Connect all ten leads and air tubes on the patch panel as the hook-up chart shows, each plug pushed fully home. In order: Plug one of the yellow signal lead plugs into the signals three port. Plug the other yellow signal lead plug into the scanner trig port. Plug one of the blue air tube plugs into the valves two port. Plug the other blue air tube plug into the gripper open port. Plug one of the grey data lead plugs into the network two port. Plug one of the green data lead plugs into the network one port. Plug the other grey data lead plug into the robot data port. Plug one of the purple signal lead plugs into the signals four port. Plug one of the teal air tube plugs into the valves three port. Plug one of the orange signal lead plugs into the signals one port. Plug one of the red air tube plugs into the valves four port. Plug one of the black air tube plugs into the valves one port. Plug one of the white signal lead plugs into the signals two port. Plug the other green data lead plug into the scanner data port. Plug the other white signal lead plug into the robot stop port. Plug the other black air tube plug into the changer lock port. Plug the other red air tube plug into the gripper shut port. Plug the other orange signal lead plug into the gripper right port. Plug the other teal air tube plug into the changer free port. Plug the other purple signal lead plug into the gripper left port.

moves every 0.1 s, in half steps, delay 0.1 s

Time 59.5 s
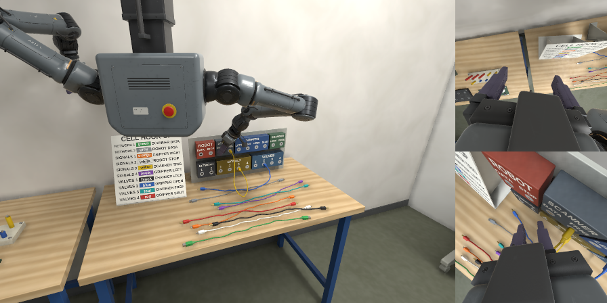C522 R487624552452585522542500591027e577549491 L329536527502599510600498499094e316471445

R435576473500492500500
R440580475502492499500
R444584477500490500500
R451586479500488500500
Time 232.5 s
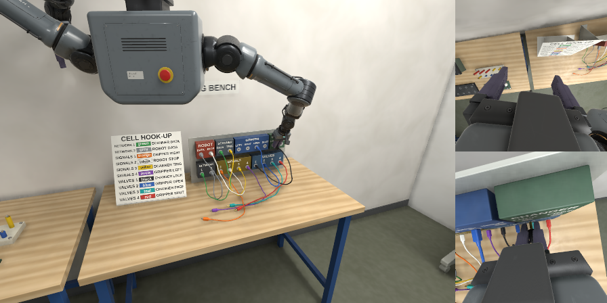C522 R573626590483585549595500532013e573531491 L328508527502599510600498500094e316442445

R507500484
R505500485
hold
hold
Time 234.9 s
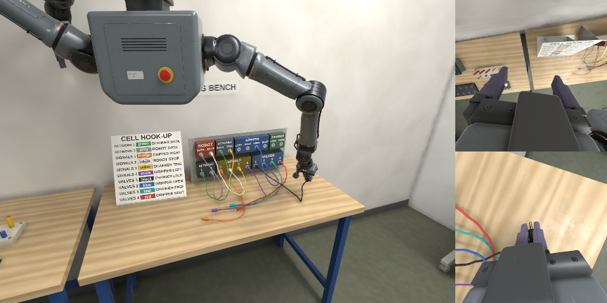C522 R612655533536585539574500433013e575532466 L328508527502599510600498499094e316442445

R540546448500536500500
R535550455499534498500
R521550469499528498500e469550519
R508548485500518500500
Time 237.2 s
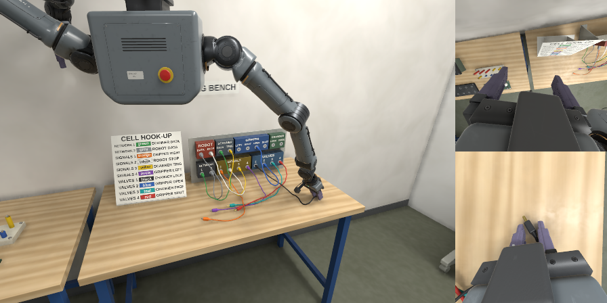C522 R621674521546585525548500412029e562552470 L329508527502599510600498499094e316442445

R501460502
R504450499
R502454499
R498472501
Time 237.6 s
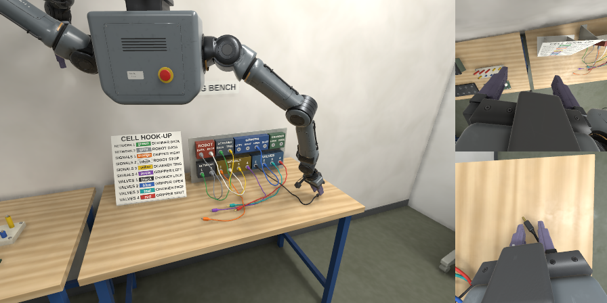C522 R621665521547585525548500412029e567545466 L329508527502599510600498499094e316442445

R500488500
hold
R500498500
hold
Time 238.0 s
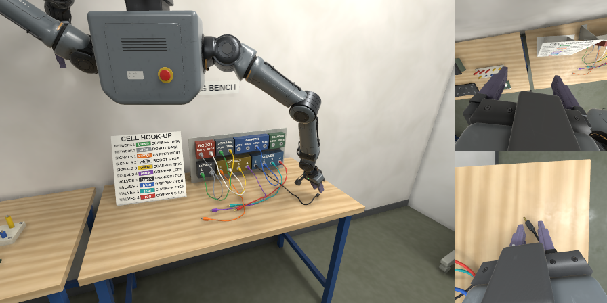C522 R621663521546585525548500412029e570541464 L328508527502599510600498499094e316442445

hold
R501500502500492500500
R501498502500484500497
R504496502500476500500
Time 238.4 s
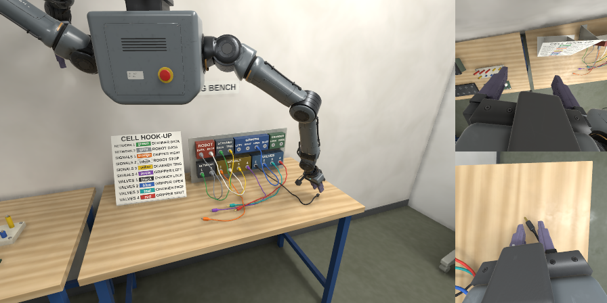C522 R621662522545585527552500414029e570540464 L328508527502599510600498499094e316442445

R503498503500470500500
R501498504500468500500
R501496504500466500500
R503494503500466500500
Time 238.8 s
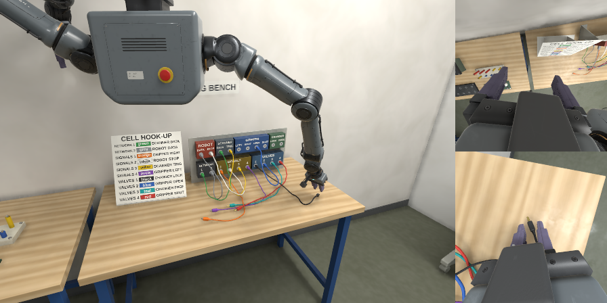C522 R621662522538585537570500428026e571538464 L328508527502599510600498499094e316442445

R503496503500468500500
R501498504501476502500
R501500502501484502497
R501500502500490500500
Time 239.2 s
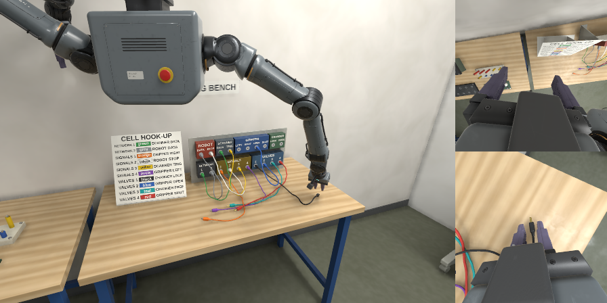C522 R622661523529585544583500445026e572538465 L328508527502599510600498499094e316442445

R498500501
hold
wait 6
R498500501
hold
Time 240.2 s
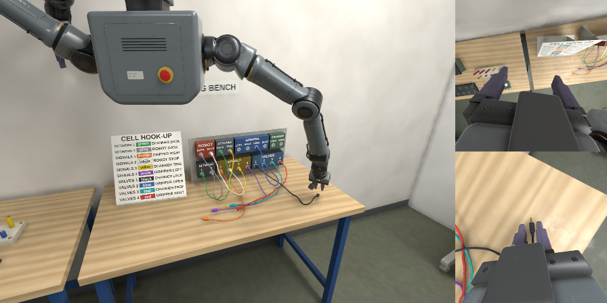C522 R622661523528585545585500447023e572538465 L328508527502599510600498499094e316442445

hold
hold
R499516498500506500500
R497532500500512500500
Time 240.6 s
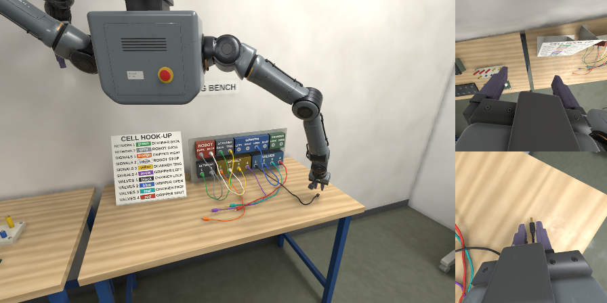C522 R622661523528585545585500447023e572538465 L329508527502599510600498499094e316442445

R494544500500512500500
R500546500502510499500
R500538500502508499500
R497526500
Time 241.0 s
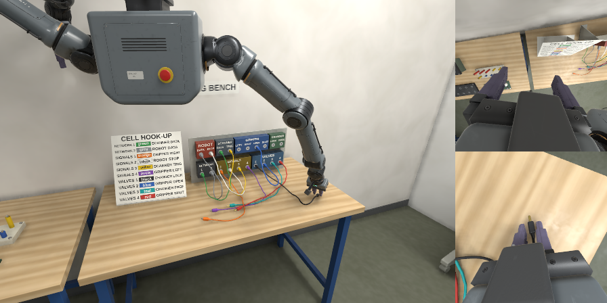C522 R621671523532585543580500440023e565548468 L328508527502599510600498499094e316442445

R500514500
R502508499
hold
hold
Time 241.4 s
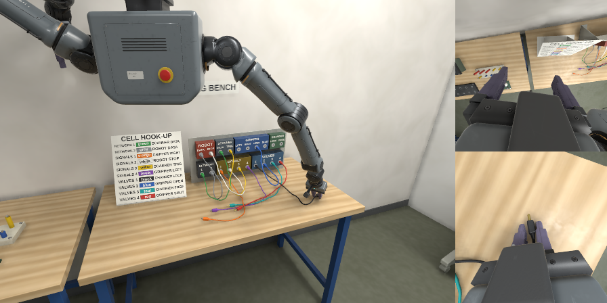C522 R621674523533584542579500439023e561552471 L328508527502599510600498499094e316442445

R501500502500500500477
hold
hold
hold
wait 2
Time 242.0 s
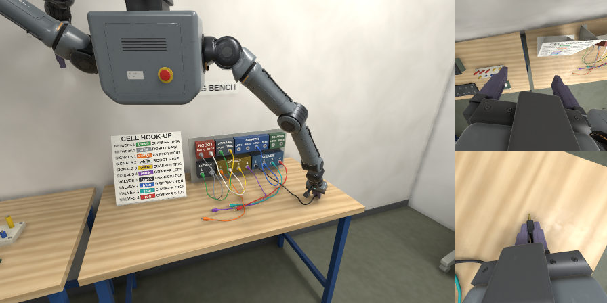C522 R621674523533584542579500439013e561552471 L328508527502599510600498499094e316442445

hold
hold
R497482503500494500500
R494460508500488500500
R484442524500480500500e550432481
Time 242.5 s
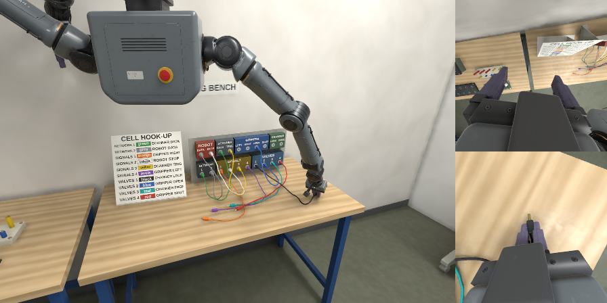C522 R621671524532584543581500441013e563550470 L328508527502599510600498499094e316442445

R466436547500472500500e549426493
R457438560504470499500e539438496
R451444563509470498500
R449446564515470496500
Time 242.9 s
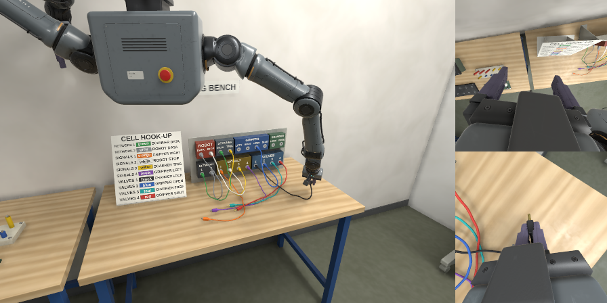C522 R613657534523583551591500459013e573536467 L329508527502599510600498499094e316442445

R452448564519470494500
R454452560520472496500
R455454559522474495500
R455454562523474496500
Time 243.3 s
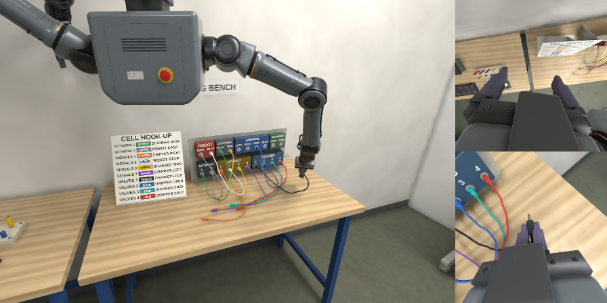C522 R602646548513574565598500480013e576529467 L328508527502599510600498499094e316442445

R454456563521474497500
R455452567520472499500
R453450569518470500500
R446452569514470501500
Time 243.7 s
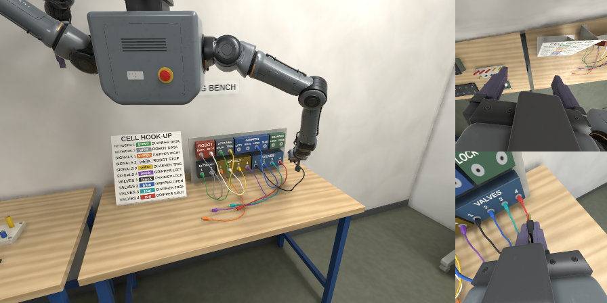C522 R592636562499563578600500501013e577528468 L328508527502599510600498499094e316442445

R440456569507470502500
R440466569503470500500
R444478566500474500500
R456492553498480501500
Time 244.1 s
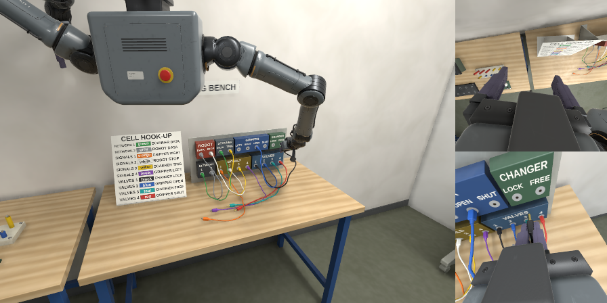C522 R579627577481559579597499524013e577528473 L329508527502599510600498499094e316442445

R476502539500486500500
R490504522500492500500
R495502510
hold
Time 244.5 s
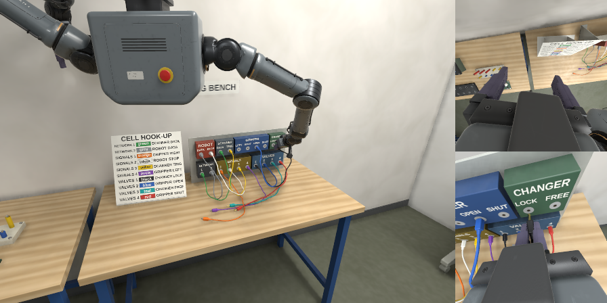C522 R573627585474559576595500532013e575531479 L328508527502599510600498499094e316442445

hold
R498500507499500498500
R496502514497500500500
R496502517
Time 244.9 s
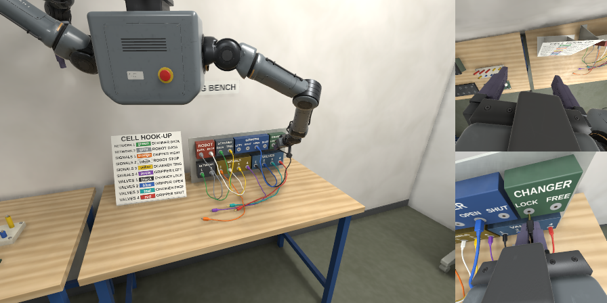C522 R573627586474559576595500533013e575532479 L328508527502599510600498499094e316442445

R496500514
R496500511
R495498512
hold
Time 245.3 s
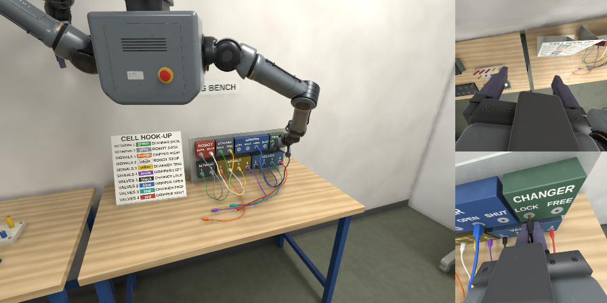C522 R572627588474560575595500532013e574533481 L329508527502599510600498499094e316442445

R496498508
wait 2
R495498515
R491498523
R489498530
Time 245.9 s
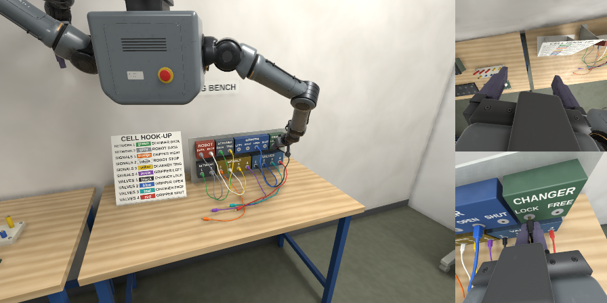C522 R572627589474560575595500532013e574533482 L329508527502599510600498499094e316442445

R489498533
R489498533499502498500
R491496529497502497500
R491498529499502498500
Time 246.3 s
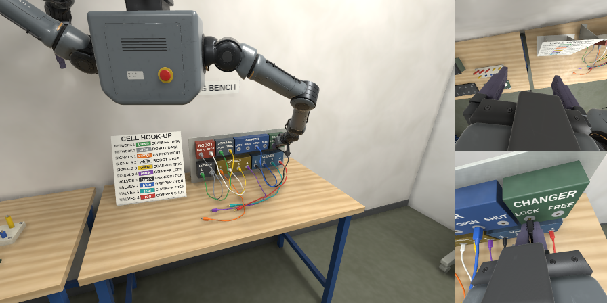C522 R572627590475563573595500533013e574533483 L329508527502599510600498499094e316442445

R493498522
R496498508507500502500
R499500498510500502500
R500498497
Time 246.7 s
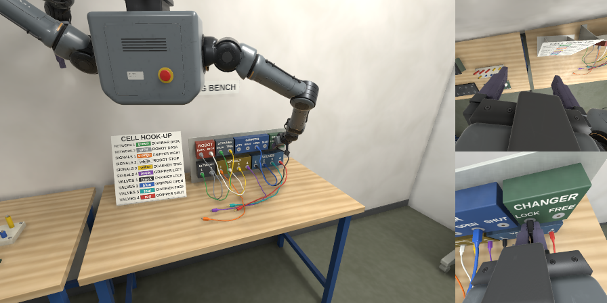C522 R571627591475562574595500532013e574533483 L328508527502599510600498500094e316443445

hold
hold
R496500511
R493500522
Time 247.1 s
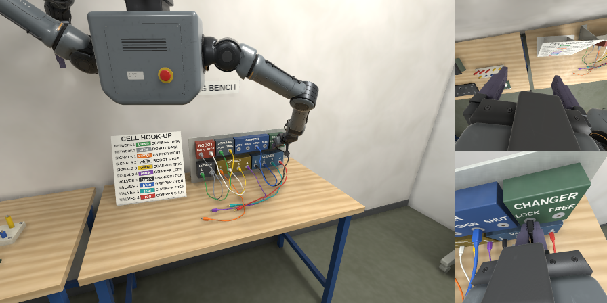C522 R571627591475561575595500532013e574534483 L328508527502599510600498500094e316442445

R493500522500500500500
R494498518496502498500
R498500510500502500500
R500502503507500502510
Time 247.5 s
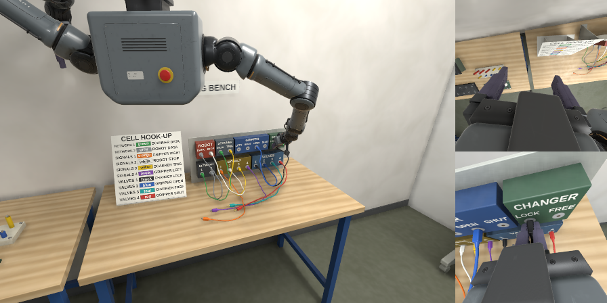C522 R571627591475563573595500532013e574533483 L329508527502599510600498499094e316442445

R500500503507500502500
R500500503
hold
R502498496e504492502
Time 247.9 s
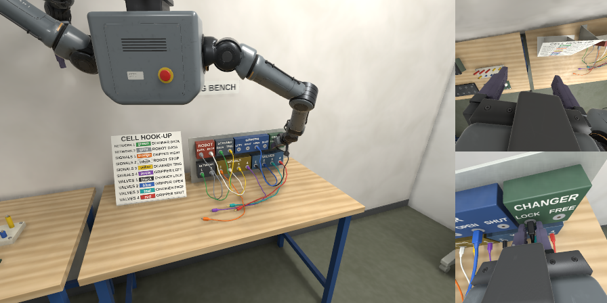C522 R571627591474560576595500532023e573534483 L328508527502599510600498500094e316443445

R506486482
R510472465500496500500
R503462448500482500500
R489454441500470500500
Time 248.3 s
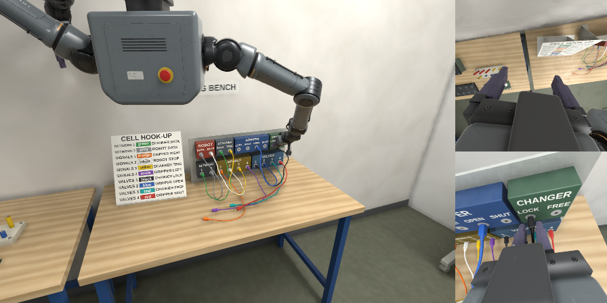C522 R572623586472560575594500535023e576529480 L328508527502599510600498499094e316442445

R478458440500464500500
R468470441500462500500
R463484437497460500500
R460494434496460498500
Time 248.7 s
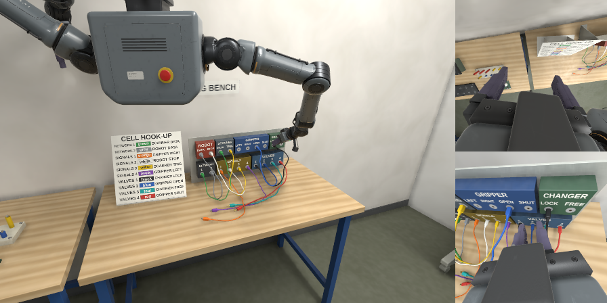C522 R567615572454561564581499559023e581516477 L328508527502599510600498499094e316443445

R460506431495462497500
R458516428492462494500
R456522427494464492500
R458526428494464490500
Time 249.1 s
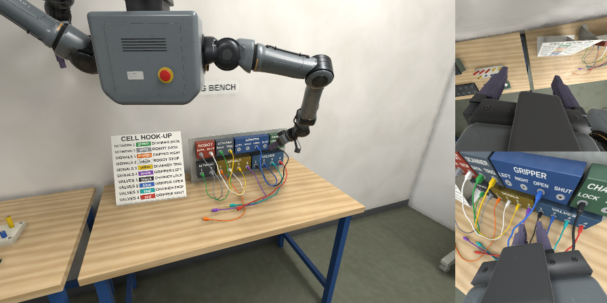C522 R559616558441565548563500578023e582510476 L328508527502599510600498499094e316442445

R458530428492464488500
R457530431492464488500
R457530431492464488500
R456530435495464488500
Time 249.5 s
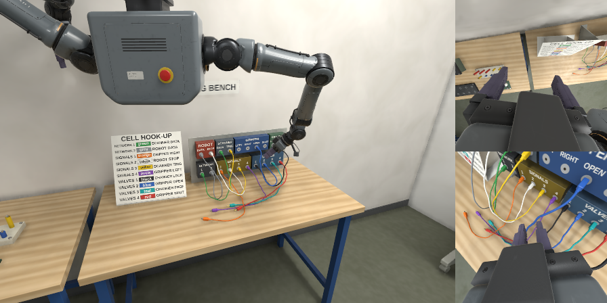C522 R549623541437573525537499593023e582509476 L328508527502599510600498499094e316442445

R457530437497464487500
R457532437497464487500
R457534440497464487500
R454538439498464488500
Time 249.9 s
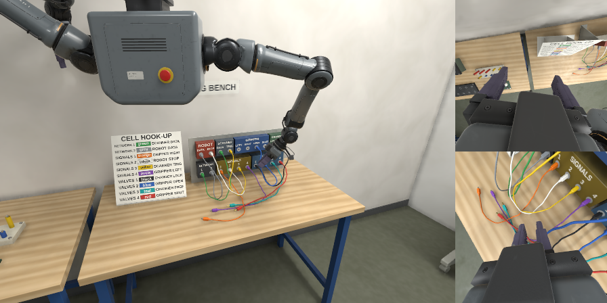C522 R540631526440580506510499600023e582512477 L329508527502599510600498499094e316442445

R454542439499464490500
R454544439501464492500
R452546444501462492500
R451548445500462494500
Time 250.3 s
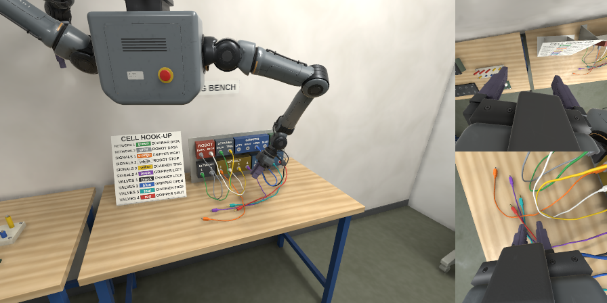C522 R529640513446584490481500598023e580519478 L329508527502599510600498499094e316442445

R450548448500462497500
R452550446500462500500
R453554451500464500500
R458554460499466498500
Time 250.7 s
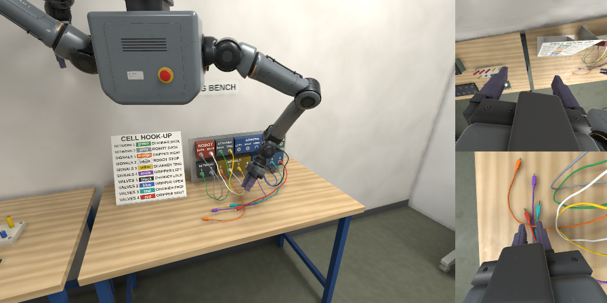C522 R518651501453585476454499589023e575531480 L328508527502599510600498499094e316442445

R470550473500472500500
R484540485500482500500
R495524491499490498500
R497510497
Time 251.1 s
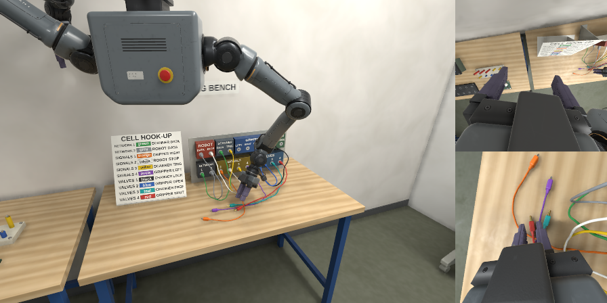C522 R513661495458585467438500579023e569542483 L328508527502599510600498499094e316442445

hold
R500502500
hold
hold
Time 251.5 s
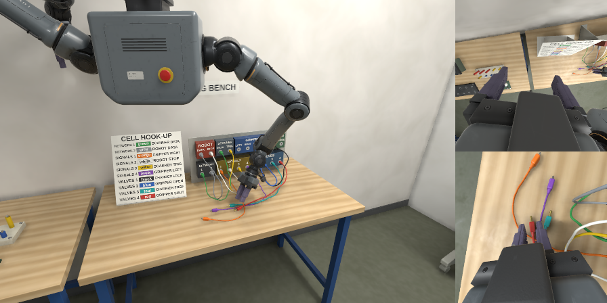C522 R513662495459585467438500578023e568543484 L328508527502599510600498499094e316442445

R502524499502506499500
R503548497503510500500
R500550497501508502500
R501538502
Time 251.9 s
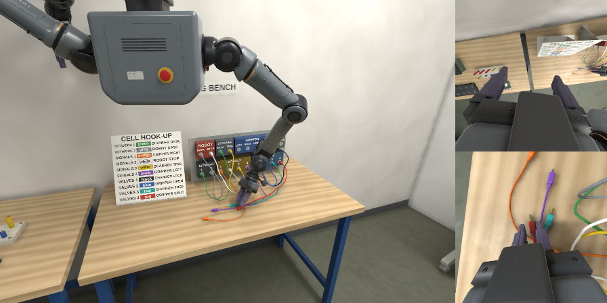C522 R513669495457585469441499581023e566546483 L328508527502599510600498499094e316442445

R501520502
R500506500
hold
R500500500499500498477
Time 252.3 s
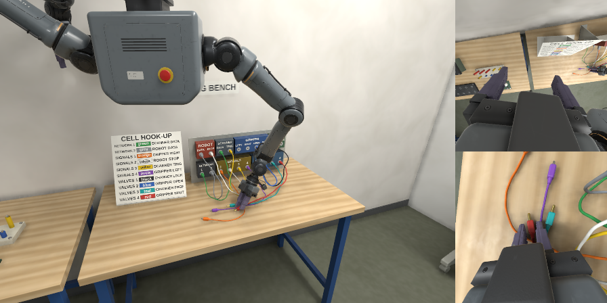C522 R513673495456585470442499581023e563550484 L328508527502599510600498499094e316442445

hold
hold
hold
hold
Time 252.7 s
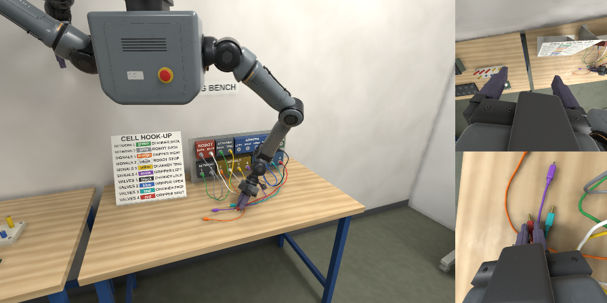C522 R513673495457585469442500581013e563550484 L328508527502599510600498499094e316442445

hold
R504478502500508500500
R510456502500516500500
R525442508500524500500
R533436514501532502500e546432477
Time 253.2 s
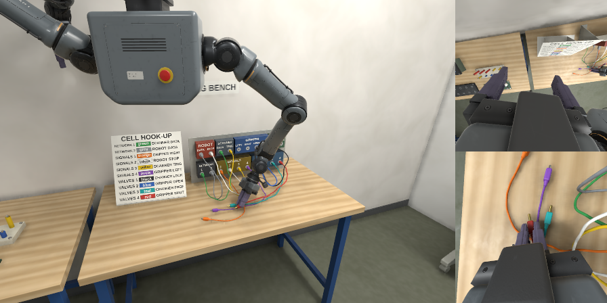C522 R514668495456585472447500585013e566546481 L328508527502599510600498499094e316442445

R541436523501536502500
R543438529498538501500
R542440538498538501500
R543440547500538503500
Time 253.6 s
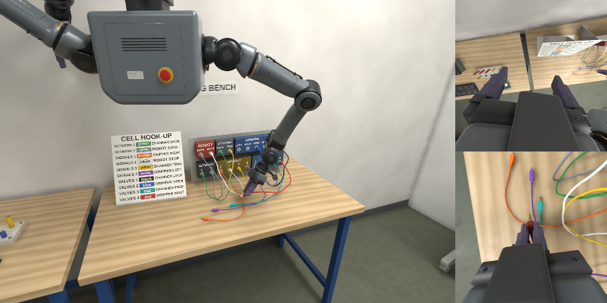C522 R522654500450585485471500596013e576530477 L328508527502599510600498499094e316442445

R544438555501538504500
R543440560501536504500
R542442564500536503500
R539446564500538503500
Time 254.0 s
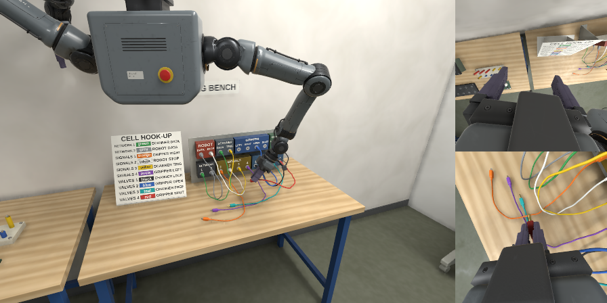C522 R532640512445584500500500600013e581516475 L328508527502599510600498499094e316442445

R539450564501538504500
R540452566502538506500
R539456567503536503500
R538458570503536503500
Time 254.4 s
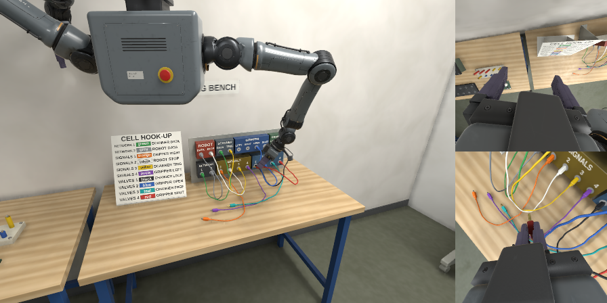C522 R540629527445582516529500596013e583506475 L328508527502599510600498499094e316442445

R537460574503538503500
R536460577503538503500
R533462579503538503500
R532466581501538502500
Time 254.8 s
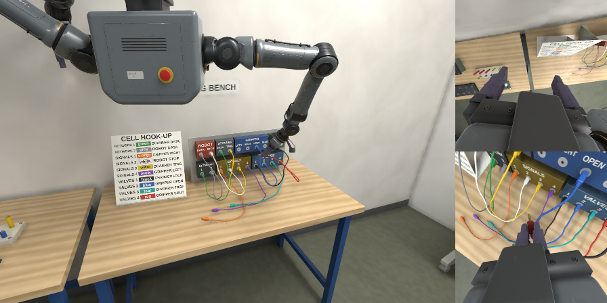C522 R548619543450580533555500584013e583500475 L328508527502599510600498499094e316442445

R530476579501536502500
R531488573501536502500
R529506565500538500500
R526522559500538497500
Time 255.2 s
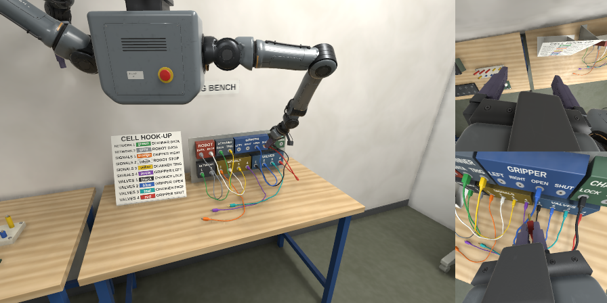C522 R555614560460579546576500565013e583502476 L328508527502599510600498499094e316442445

R523536554500536497500
R518542553500534500500
R507534549500528500500
R498524538502520499500
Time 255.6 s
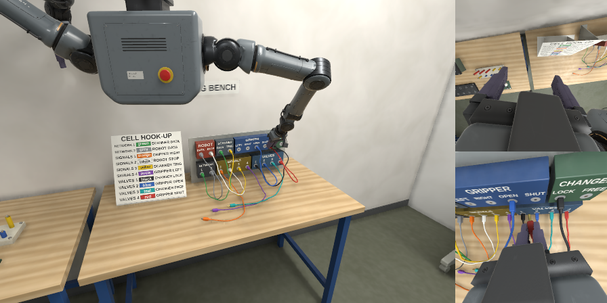C522 R560621573475579555591500541013e581515478 L328508527502599510600498499094e316442445

R497512524502510499500
R499506511
hold
hold
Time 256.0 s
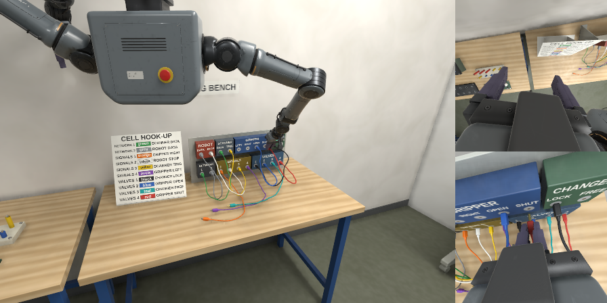C522 R560624579480579558595500533013e579522480 L328508527502599510600498499094e316442445

hold
R500498506497502500500
R499498511
R498500513
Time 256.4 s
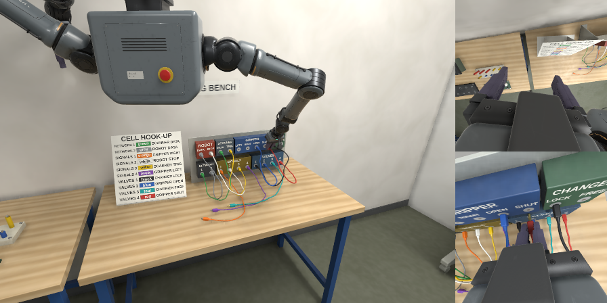C522 R560624580481580557595500532013e579522481 L328508527502599510600498499094e316442445

R496502511
R495500512
R496498514
hold
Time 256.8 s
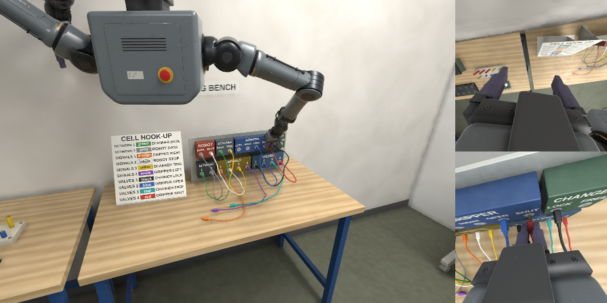C522 R559625583481580557595500532013e578524482 L328508527502599510600498499094e316442445

hold
hold
R496498514
R494498524
R491498529
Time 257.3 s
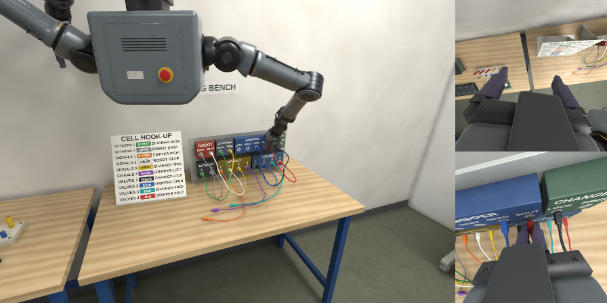C522 R559625583481580556595500532013e577525483 L329508527502599510600498499094e316442445

R492498528
R492498531500502500500
R493496529497502497500
hold
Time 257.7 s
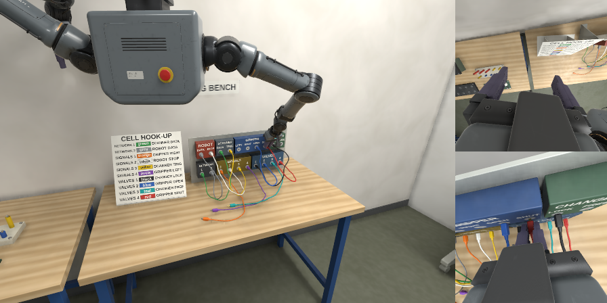C522 R558624584481582554595501532013e577526484 L329508527502599510600498499094e315442445

R494496526
R496496517508502504500
R500498506511502504500
R500498503510500502500
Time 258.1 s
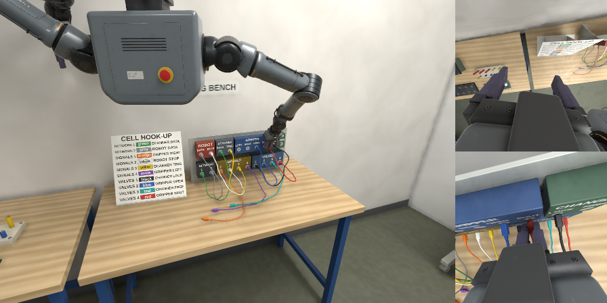C522 R558625584482583553595500532013e577526485 L329508527502599510600498499094e316442445

hold
hold
R500496503
hold
R498496507
